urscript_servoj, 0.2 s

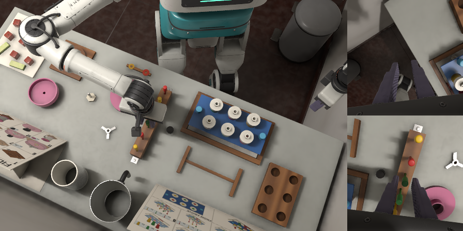R joints 97 54 -101 114 -88 83 -100, 415 -232 102, 0 0 -100, -35 -94 0, 28. L joints 96 66 -89 114 95 -95 87, 409 310 163, 0 0 -100, 64 -77 0, 28. Torso joints 370. Base. Camera 728 -157 1185, -29 1 -96, 7 100 -1
servoj([1.6963, 0.9361, -1.7695, 1.9925, -1.5425, 1.4532, -1.7375]) # right
rq_move(199) # right
servoj([1.6839, 1.1547, -1.5504, 1.9811, 1.6598, -1.6651, 1.5228]) # left
rq_move(200) # left
set_torso([0.370])
set_base([0.000, 0.000, 0.0000])

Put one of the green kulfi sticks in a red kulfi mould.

servoj([1.6761, 0.9362, -1.7784, 1.9922, -1.5643, 1.4331, -1.7350]) # right
set_base([0.000, 0.000, -0.0004])
